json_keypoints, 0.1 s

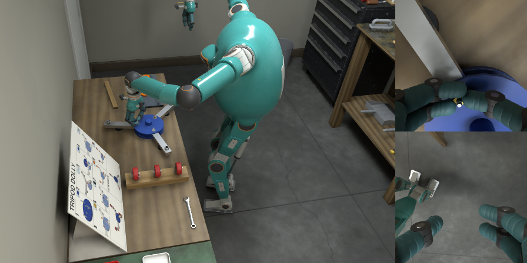R 307 -310 210, 0 0 -100, 47 -88 0, 40, tips 0 -29 145, 12 28 146, -12 28 146. L 445 371 37, -1 0 -100, -43 -90 1, 1, tips 0 10 130, 12 -3 127, -12 -12 131. Base. Camera 47 1694 1187, 6 -75 -66, -99 -13 5
{"right": {"points": [306.9, -310.6, 330.0, 293.0, -283.8, 210.1, 321.0, -336.4, 209.9], "thumb": [0.0, -29.0, 145.3], "index": [11.5, 27.7, 146.5], "middle": [-11.5, 27.7, 146.3]}, "left": {"points": [445.8, 371.8, 157.1, 440.3, 362.1, 37.2, 449.3, 380.7, 37.1], "thumb": [0.0, 10.0, 129.6], "index": [11.5, -3.1, 127.4], "middle": [-11.5, -12.2, 131.4]}, "base": [0.0, 0.0, 0.000]}

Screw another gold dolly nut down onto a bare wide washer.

{"right": {"points": [307.2, -310.5, 330.0, 293.3, -283.9, 210.1, 321.2, -336.3, 209.9], "thumb": [0.0, -29.1, 145.2], "index": [11.5, 27.5, 146.4], "middle": [-11.5, 28.3, 146.3]}, "left": {"points": [444.2, 370.4, 156.6, 435.2, 364.0, 36.7, 451.4, 376.0, 36.5], "thumb": [0.0, 2.2, 124.5], "index": [11.5, -2.6, 127.5], "middle": [-11.5, -3.6, 127.2]}, "base": [0.1, 0.0, 0.000]}
